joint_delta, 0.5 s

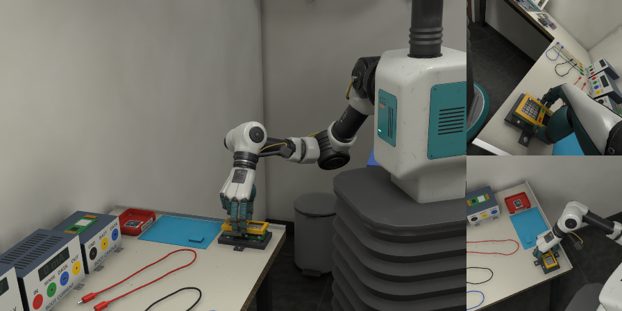R joints 3 40 114 -113 81 139, 357 -186 910, 0 0 -100, 52 86 0, 43, tips 16 17 125, 23 76 125, 6 75 126, -10 43 56, -22 42 51. Torso joints 366. Base. Camera 588 1026 1545, -16 -93 -34, -98 19 -5

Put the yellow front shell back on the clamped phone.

R492485488487494483485t501514497i500493499m500494498r500500500l500500500 B500500500
